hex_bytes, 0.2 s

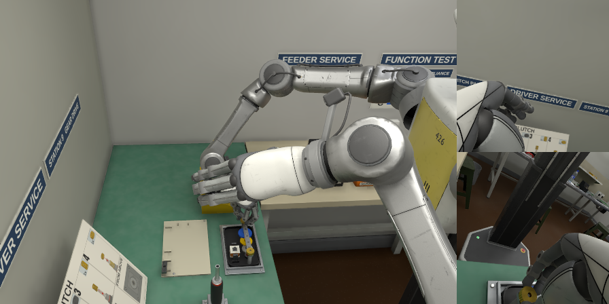R 87 904 933, 3 100 -1, 89 -3 -46, 16, tips 16 35 134, 26 68 135, 7 67 135, -11 44 64. L 25 382 495, -32 67 67, 91 3 41, 104, tips 9 10 133, 25 -112 135, 7 -113 135, -11 -113 131. Camera 1776, 2 56 83, 100 -4 0

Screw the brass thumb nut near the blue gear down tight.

80D7FC7FF7F97D9CE3FBD8018177F58077F37FF7FC7EB7F68008027F4804802804800800800000800800800800800800800800800800800800
